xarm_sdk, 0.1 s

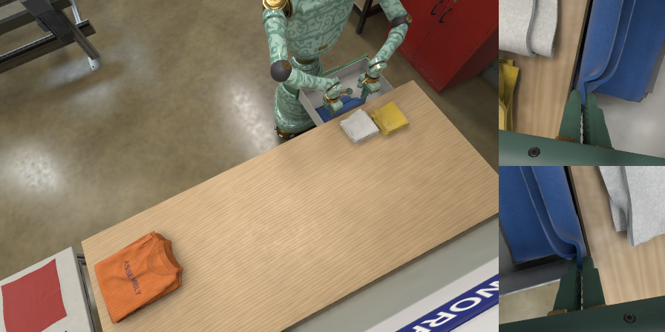R 463 -108 843, 14 12 -98, 99 0 14, 4. L 457 86 842, 14 -12 -98, -99 0 -14, 5. Base. Camera 1049 -750 2189, -36 8 -93, 43 90 -9
right.set_servo_cartesian([462.7, -108.2, 843.1, 171.8, -6.7, 90.8])
right.set_gripper_position(33)
left.set_servo_cartesian([456.8, 86.3, 842.1, -171.9, -6.8, -91.2])
left.set_gripper_position(37)
base.move(0.0, 0.0, 0.0)

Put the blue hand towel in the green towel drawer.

right.set_servo_cartesian([448.8, -107.2, 830.5, 167.6, -6.2, 91.2])
right.set_gripper_position(0)
left.set_servo_cartesian([443.8, 87.6, 828.5, -168.0, -6.1, -91.1])
left.set_gripper_position(0)
base.move(0.0, 0.1, 0.0)
